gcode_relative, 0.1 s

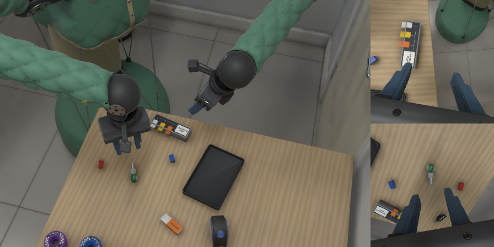R 673 -305 143, 0 0 -100, -31 -95 0, 38. L 664 -62 120, -42 -14 -90, -33 95 1, 63. Camera 1247 -605 1168, -43 37 -82, 63 78 1

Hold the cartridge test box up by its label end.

T1 G91 G1 X1.9 Y7.1 Z-6.3 A-0.3 B0.3 C-0.4 S38.3
T2 G91 G1 X-2.4 Y-11.5 Z-10.9 A-0.6 B1.6 C1.4 S63.0
